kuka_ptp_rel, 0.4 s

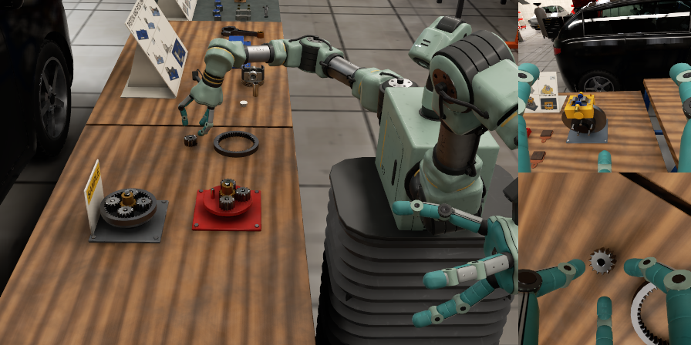R joints 87 66 -81 89 -131 96 -5, 562 -469 927, 32 -5 -95, -95 1 -32, 49, tips 0 -32 146, 28 16 147, -28 16 146. L joints 166 19 69 108 31 143 114, 217 589 1302, 98 3 -19, 11 -89 44, 142, tips 0 82 147, 71 -41 147, -71 -41 147. Torso joints 303. Base. Camera 432 1140 1793, -3 -84 -54, -100 2 2

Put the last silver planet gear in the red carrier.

R: PTP_REL {A1 1.96, A2 -11.41, A3 -6.30, A4 -23.62, A5 3.67, A6 9.60, A7 -16.21}
R: GRIP(49.3)
L: PTP_REL {A1 0.14, A2 -0.01, A3 -0.06, A4 -0.01, A5 -0.09, A6 -0.02, A7 -0.01}
